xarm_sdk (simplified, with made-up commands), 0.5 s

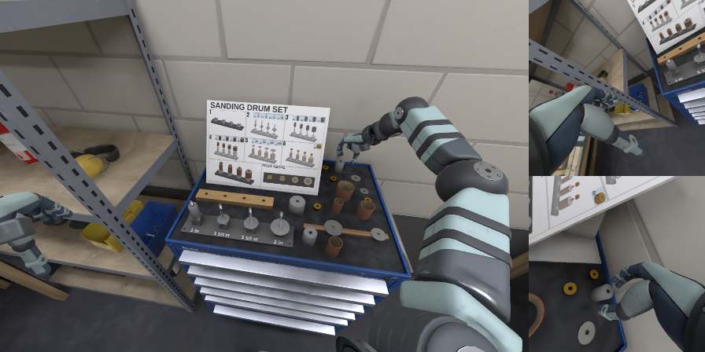R 551 -547 91, -1 1 -100, 100 9 -1, 44, tips 12 11 105, 20 67 106, 6 67 105, -9 34 55. L 399 197 273, 1 -1 -100, -100 0 -1, 81, tips 13 10 103, 18 -89 104, 3 -89 105, -11 -90 102. Base. Camera 130 -35 548, 67 -29 -68, -39 -92 0
right.set_servo_cartesian([551.3, -546.6, 91.2, -179.4, -0.4, 95.3])
right.set_gripper_position(459)
right.move_thumb(12.3, 11.2, 104.9)
right.move_index(19.6, 67.4, 105.6)
right.move_middle(5.7, 67.1, 105.2)
right.move_ring(-8.8, 33.5, 55.3)
left.set_servo_cartesian([398.9, 196.6, 272.7, -179.4, -0.3, -90.1])
left.set_gripper_position(850)
left.move_thumb(12.6, 10.3, 103.3)
left.move_index(17.7, -89.0, 104.3)
left.move_middle(3.4, -89.5, 105.3)
left.move_ring(-10.6, -90.1, 102.1)
base.move(0.0, 0.0, 0.0)

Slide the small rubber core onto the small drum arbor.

right.set_servo_cartesian([579.6, -556.8, 76.0, -179.4, -0.5, 92.8])
right.set_gripper_position(460)
right.move_thumb(12.2, 11.3, 104.9)
right.move_index(20.2, 67.4, 105.3)
right.move_ring(-8.8, 33.5, 55.4)
left.set_servo_cartesian([398.5, 196.8, 272.8, -179.4, -0.4, -90.1])
base.move(0.0, 0.3, 0.0)
